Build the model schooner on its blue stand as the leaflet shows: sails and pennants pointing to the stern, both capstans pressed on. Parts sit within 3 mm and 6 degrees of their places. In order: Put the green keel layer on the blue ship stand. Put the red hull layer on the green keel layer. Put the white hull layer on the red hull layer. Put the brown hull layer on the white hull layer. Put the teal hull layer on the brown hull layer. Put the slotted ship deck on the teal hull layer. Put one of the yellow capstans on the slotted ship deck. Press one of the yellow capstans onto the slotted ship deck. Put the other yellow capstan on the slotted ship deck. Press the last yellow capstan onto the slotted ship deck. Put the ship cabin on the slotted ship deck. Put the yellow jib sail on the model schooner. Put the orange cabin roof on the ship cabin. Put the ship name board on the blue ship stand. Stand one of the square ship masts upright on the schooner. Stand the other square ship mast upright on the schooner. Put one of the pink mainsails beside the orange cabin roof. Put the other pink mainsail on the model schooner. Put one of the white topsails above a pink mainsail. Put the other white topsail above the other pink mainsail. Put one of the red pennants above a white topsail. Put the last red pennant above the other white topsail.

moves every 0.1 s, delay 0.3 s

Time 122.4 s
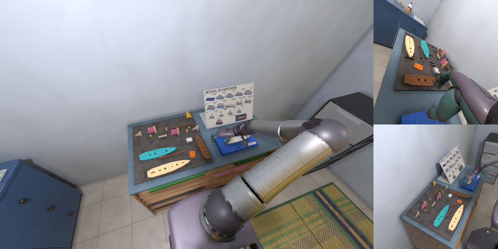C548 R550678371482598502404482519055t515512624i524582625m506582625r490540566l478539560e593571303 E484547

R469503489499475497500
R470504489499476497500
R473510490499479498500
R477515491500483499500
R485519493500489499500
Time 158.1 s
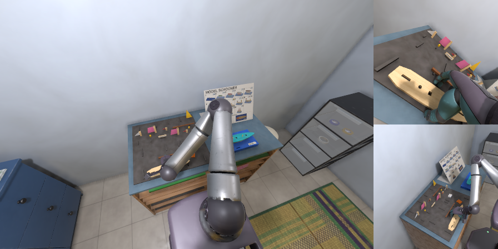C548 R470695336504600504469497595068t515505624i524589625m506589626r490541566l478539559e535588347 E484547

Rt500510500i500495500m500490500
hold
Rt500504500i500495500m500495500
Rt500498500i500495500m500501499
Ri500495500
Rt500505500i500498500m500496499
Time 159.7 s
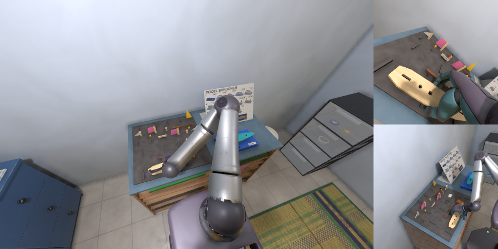C548 R476687339504600504469497595052t515514625i524580625m506580625r490540560l479540554e545579342 E484547

R566482526i500493500m500494499e559463439
R567483526499500501500t501516498i499491499m500492498r499501499l500501499e549465436
R568484526t501519497i499490499m500491498r499501499l500501499e538469437
R569485526t501520497i499490499m500491498e528473441
R569486526500501501500r500501499e518477448
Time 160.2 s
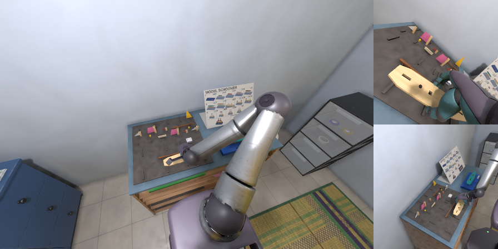C548 R500679349503600504469497595052t515513624i524580625m506580625r490541557l479541552e572563319 E484547

R568487526t501519497r500501499e510481456
R568488527500501501500e503484466
R568490526e499487476
R568491526e496490486
R569492526500500501500t501518498i499491499m500492499e494493495
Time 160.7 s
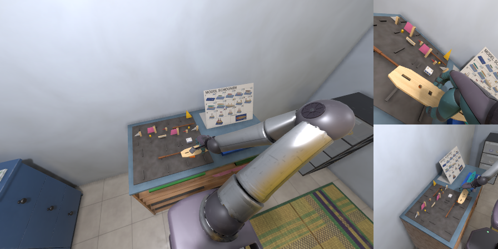C548 R527673360502600503469498595052t515513624i524580625m506580625r490543556l478542551e581553296 E484547

R569493526e493496503
R569494526499500501500e493499510
R568495526e495503516
R567496527t501517498e498507521
R567498526500501500500
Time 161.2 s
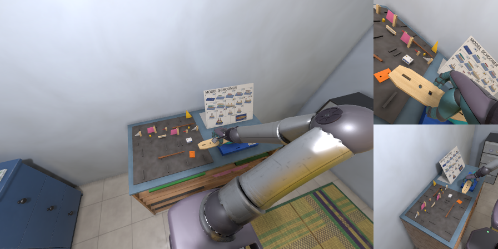C548 R553670371501600502470498595052t515513624i523580625m507580625r490543556l478542551e581550288 E484547

R568500526t500516498i500492499
R562504523499501500500m499493498
R552511519
R537515513t501516498
R521518507500500500500
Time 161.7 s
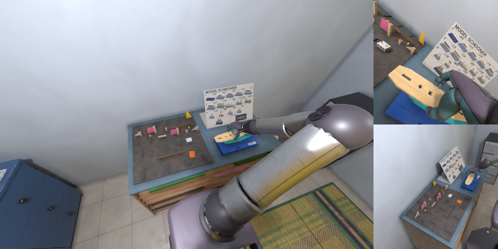C548 R580669382500600502470498595052t515513624i524580625m506580625r490543556l478542551e583553293 E484547

R509516502t501517498i499491499m500492499
R503512499
R500508498
R500505498
hold
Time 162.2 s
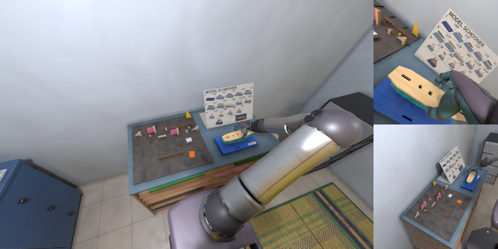C548 R589675386500600501470499595052t515513624i524580625m506580625r490543556l478542551e587560297 E484547

hold
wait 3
R498500498
hold
hold
hold
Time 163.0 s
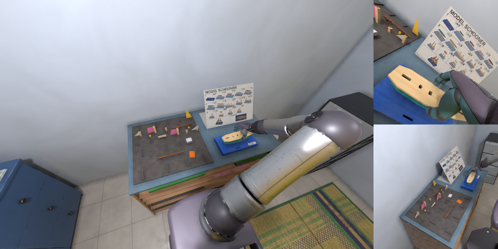C548 R589676386500600501470499595052t515513624i524580625m506580625r490543556l478542551e588561297 E484547

hold
R499501498501501500500
R500502498502502500500
R500504498
R500507498
R500510499
R499512499
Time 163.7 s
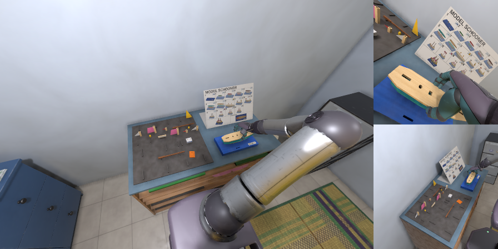C548 R589676386500600502471498596052t515513624i524580625m506580625r490543556l478542551e589561296 E484547

R499512499
R499511498t502516498i499492499
hold
hold
hold
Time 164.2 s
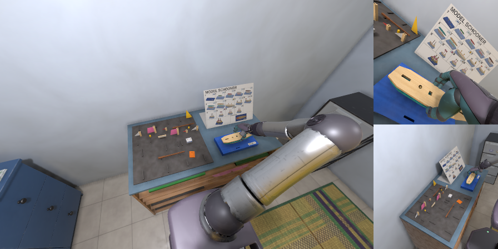C548 R589680386500600503472497596052t514513624i524580625m506580625r490543556l478542551e592565297 E484547

hold
Rt501509499i500496500m500496499
R499500498t500499500i500499500m500499500
R499498498t500498500i500502500m500502500
R499496498t500496500i500504500m500504500
R499492498t501494500i500507500m500507500r500499502l500499501
R500489498r500497503l500500503
R500487499t500498500i500503500m500503500r500498506l500499503
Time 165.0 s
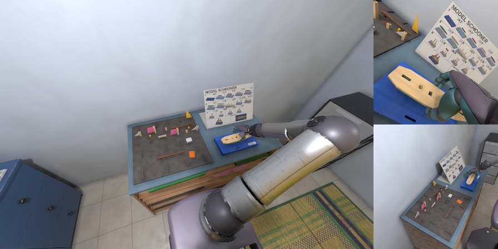C548 R589681386500600503472497596056t514510624i523582625m506582625r490543556l478542551e592565297 E484547

R500488499r500499504l501498506
R499491499r500500503
Rr500500502l500500503
Rr500500502l500500502
Rr500500502
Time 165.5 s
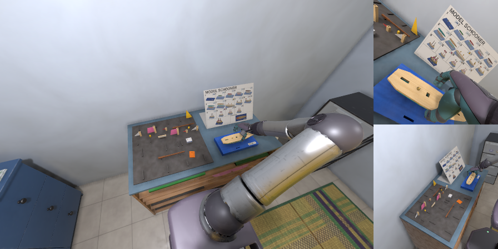C548 R589677386500600503472497596066t515506624i523588625m506588625r490540562l479540556e590562296 E484547

Rr500500502
Rr500500502
R500499498t500506500i500494500m500494500
R500494498t500512500i500488500m500488500
R500487498i500488500m500488500
R499480498t500511500i500488500m500488500
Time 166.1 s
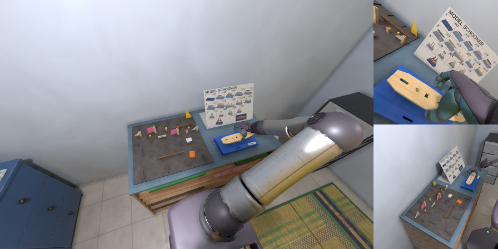C548 R589676386500600503472497596064t515507624i523586625m506586625r490540566l478539559e589561296 E484547

R499476498t500510500i500488500m500488500
R499478498t500510500i500495500m500495500
R500482498t500505500i500494500m500495500
R499489498t500504500m500497500
Rt500503499i500497499m500497499
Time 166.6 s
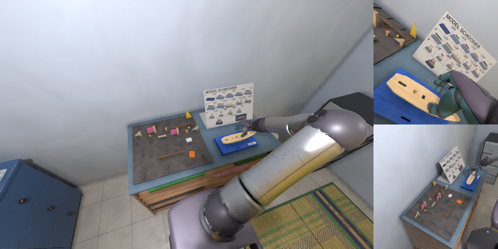C548 R589669386500600503472497596028t515524625i524568626m506568625r490540566l478539559e585557294 E484547

Rt501513497i499494498m500493498r500501498l501500499
Rt500504499i500497499m500498499r500501500l501500500
Rt501509498i500495499m500496499r500500498l500500498
Rt500495501i501503501m500503501r500500501l500500501
B500502500
